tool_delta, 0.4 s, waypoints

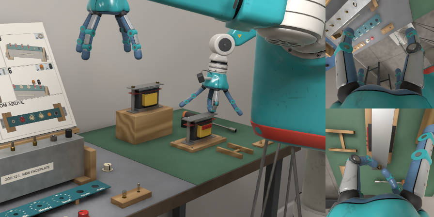R 164 382 1435, -12 99 -12, -9 11 99, 16, tips 0 -14 111, 95 0 109, 0 15 111, -94 0 110. L -109 134 971, 0 100 0, 49 0 87, 126, tips 0 73 123, 73 0 123, 0 -73 123, -73 0 123. Base. Camera 1324, 1 25 97, 100 -3 0

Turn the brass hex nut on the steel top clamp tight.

R500500501500500391492t500505500i501500499m500496500r497500497 L500500500 B500500500
